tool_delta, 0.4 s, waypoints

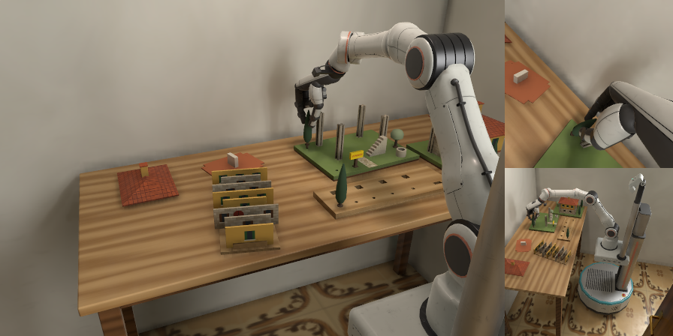R 173 499 1298, -2 100 2, -57 -3 82, 6, tips 22 48 177, 23 86 178, 10 64 89, -14 61 79, -31 60 72. Base. Camera 621, -1 46 89, 100 3 0

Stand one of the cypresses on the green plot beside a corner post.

R501500507500500500494t500507498i500493498m500500500r500499501l501500500 B500500500
